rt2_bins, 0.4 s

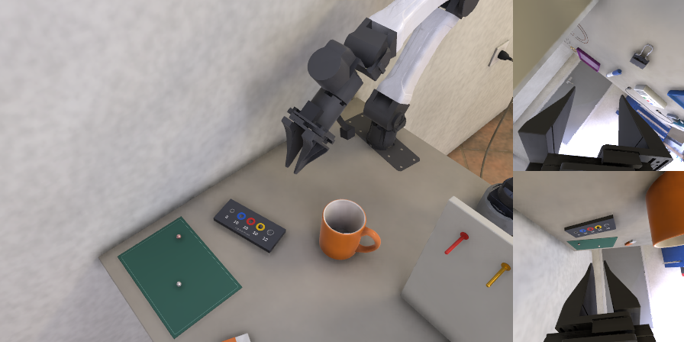R 351 -258 127, 77 12 -62, -22 97 -8, 19. L 277 302 120, 87 -14 -47, -11 88 -46, 75. Camera 694 184 757, -33 -56 -76, -85 53 -2

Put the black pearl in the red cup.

0 183 139 87 139 132 119 190 128 128 128 128 128 128 0
